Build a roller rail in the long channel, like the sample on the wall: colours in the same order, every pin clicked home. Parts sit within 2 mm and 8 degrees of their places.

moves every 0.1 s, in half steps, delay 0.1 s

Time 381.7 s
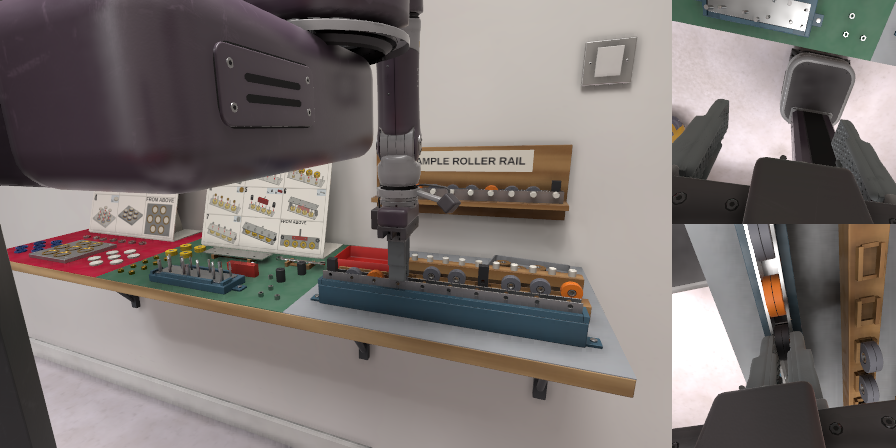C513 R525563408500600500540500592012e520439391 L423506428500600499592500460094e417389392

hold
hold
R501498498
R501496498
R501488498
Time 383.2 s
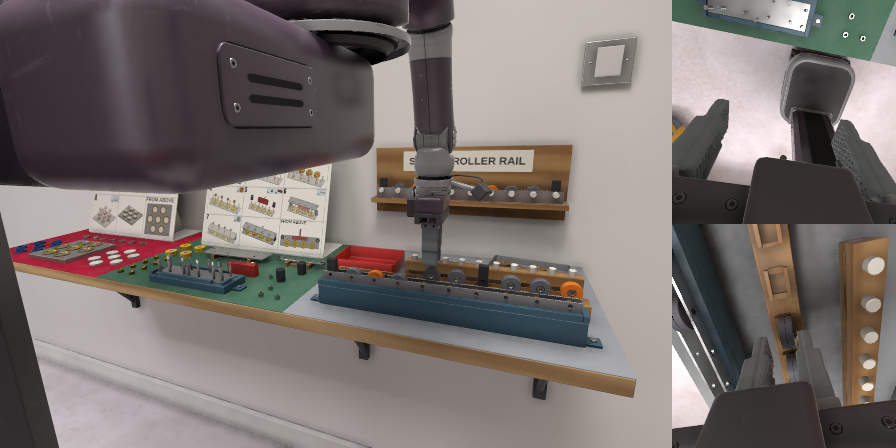C513 R543562423500600500540500592024e529444391 L424506428500600499592500460094e417389392

hold
R498500499500502500500
R498498499
R498498499500500500500
R500500497
R500506497
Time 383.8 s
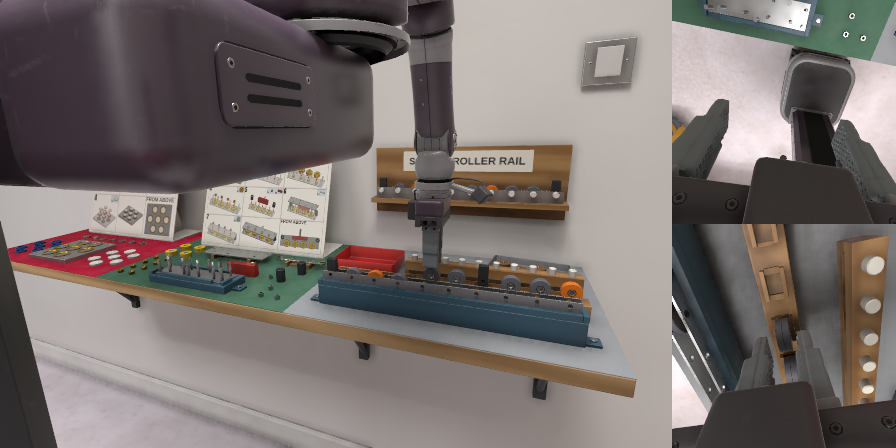C513 R543563424500600500540500591024e530446391 L424506428500600499592500460094e417389392

R500510497
R500512500
R500510500
R498506499
hold
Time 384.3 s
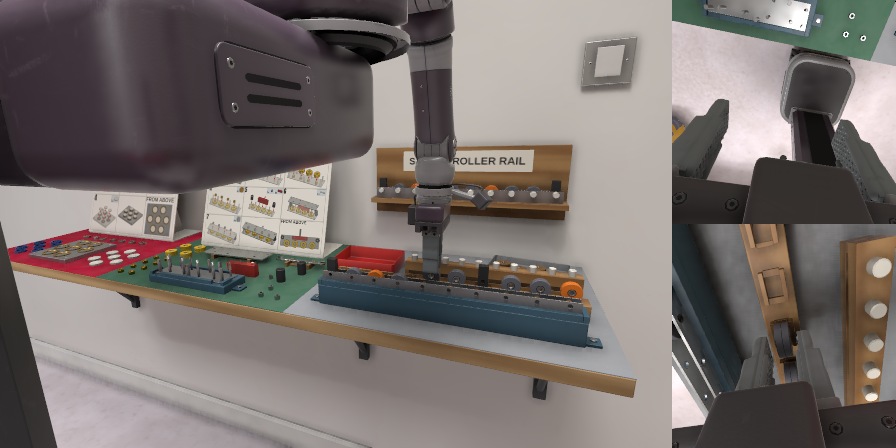C513 R543566424500600500540500592024e530448391 L424506428500600499592500460094e417389392

hold
R500498497500500500476
hold
hold
hold
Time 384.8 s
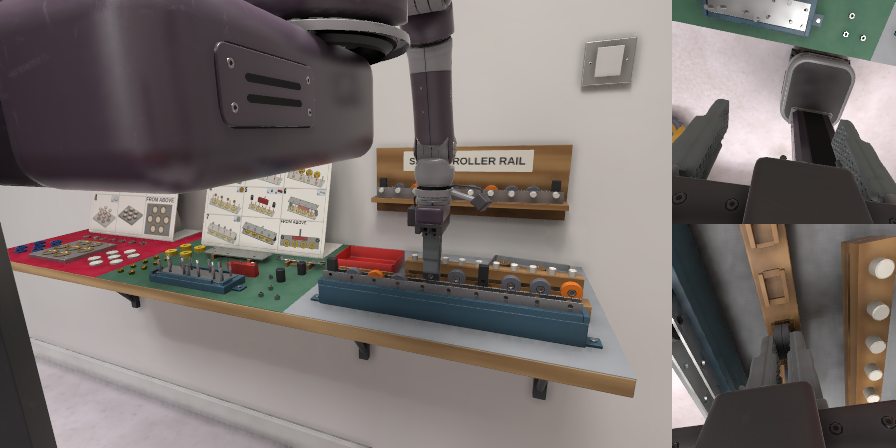C513 R543566423500600500540500592012e530449391 L424506428500600499592500460094e417389392

hold
R500492500
R498482499
R498468496
R498456490
R489450470496500502500
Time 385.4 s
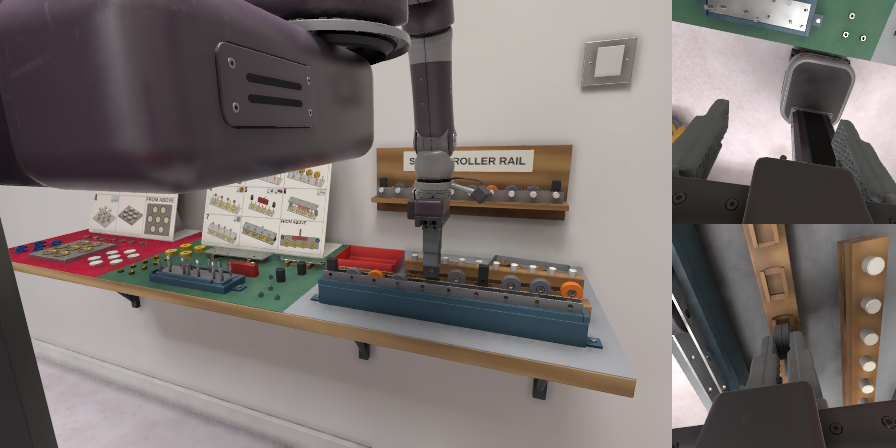C513 R543563424500600500540500592012e530445391 L424506428500600499592500460094e417389392

R477454447492500504500
R470466433486500507500
R470478430480500509500
R473494441478500510500
R480510455481500510500
